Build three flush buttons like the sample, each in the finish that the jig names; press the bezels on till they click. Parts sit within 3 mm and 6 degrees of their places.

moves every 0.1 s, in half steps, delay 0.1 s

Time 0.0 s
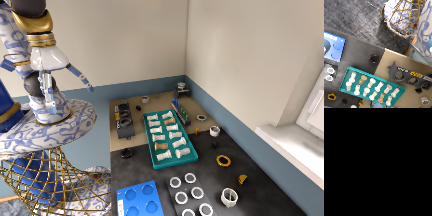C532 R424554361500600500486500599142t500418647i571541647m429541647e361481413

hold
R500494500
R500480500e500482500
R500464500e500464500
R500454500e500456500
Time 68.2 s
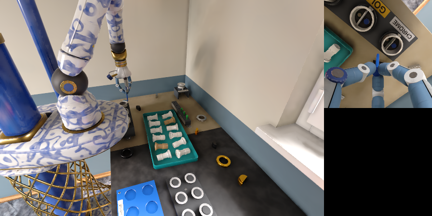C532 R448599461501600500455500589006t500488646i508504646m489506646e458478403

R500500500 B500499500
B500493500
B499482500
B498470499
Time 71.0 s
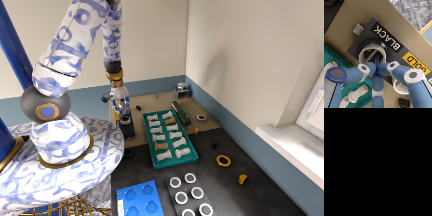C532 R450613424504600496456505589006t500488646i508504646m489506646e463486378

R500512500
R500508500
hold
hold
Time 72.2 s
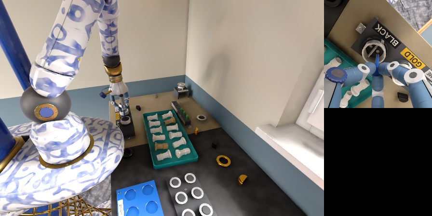C532 R449605424504600497456505589006t500488646i508504646m489506646e460481373

R500488500498500499500
R501496503
hold
hold
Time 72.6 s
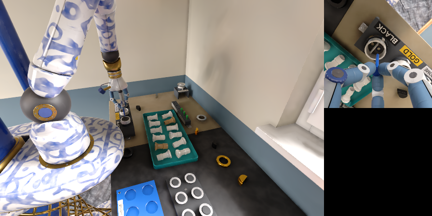C532 R449601424505600496455506589006t500488646i508504646m489506646e459480370

hold
R502514496504500502500
R502528496506500505500
R502540496505500504500
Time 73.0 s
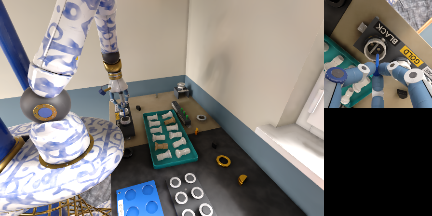C532 R450603424504600498455504589006t500488646i508504646m489506646e459480371

R502546496503500504500
R500538500
R500526500
R500520500
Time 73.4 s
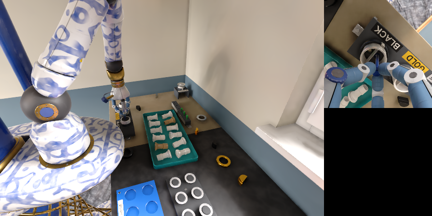C532 R450612424501600499455501590006t500488646i508504646m489506646e463484375

R500518500
R500512500
R500506500e505506503
R500504500e506504501
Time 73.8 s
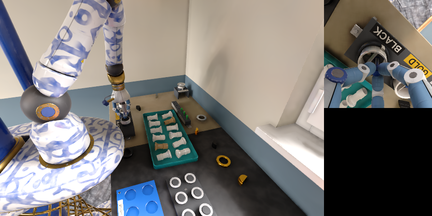C532 R450615423502600499455501589006t500488646i508504646m489506646e464486378

Re502500501
hold
hold
hold
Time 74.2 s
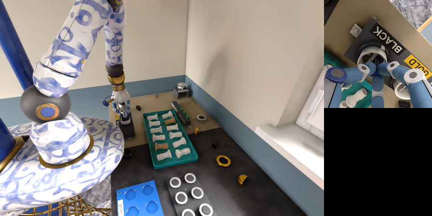C532 R450616424502600499455501590006t500488646i508504646m489506646e465487378

Rt500508496i492494495m509494495
Rt500502499i498499499m502499499
Rt500499500i501500500m499500500
Rt500499500i501501500m499501500
Rt500498500i502501500m499501500
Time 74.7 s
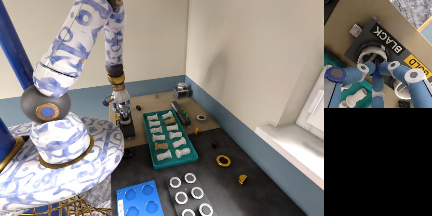C532 R450616424502600499455501590009t500486646i509505646m488507646e465486378

Rt500498500m498501500
Rt500493500i508505500m494503500
Rt500494500m495503500
Rt500496500
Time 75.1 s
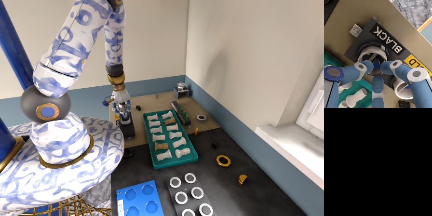C532 R450616424502600499455501589018t500482646i513507646m484509646e465486378

hold
Ri502501500
hold
hold
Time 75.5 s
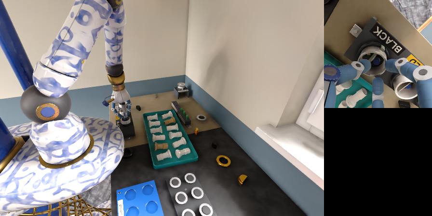C532 R450616424502600499455501589025t500479646i518510646m482510647e465486378

hold
hold
R500482500t500498500i502501500m498501500
R504464500
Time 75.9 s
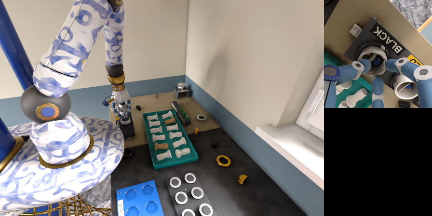C532 R450615424502600499455501589026t500479646i518510646m482510647e465486378

R526452502
R553448506
R583460512
R606476516e544518466
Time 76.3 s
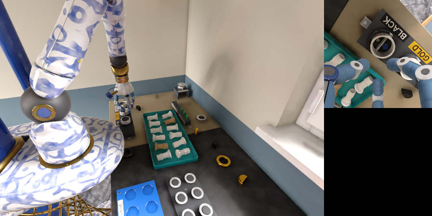C532 R458605425502600500455501589030t500477646i520511646m480511647e464483370

R615490516e553528475
R617494515e550532480
R617496515503500499500
R618498518
